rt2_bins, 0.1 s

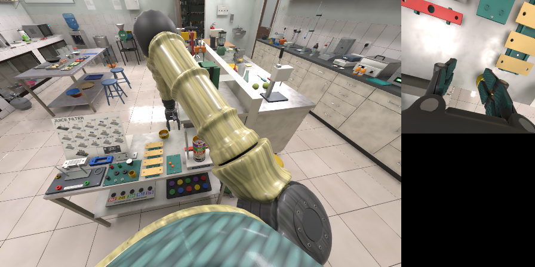R 813 -394 144, -2 0 -100, 50 87 -1, 59. Base. Head -41 44. Camera 113 -55 803, 55 -47 -69, -65 -76 0

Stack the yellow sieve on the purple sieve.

0 143 135 117 128 128 128 79 128 128 128 128 128
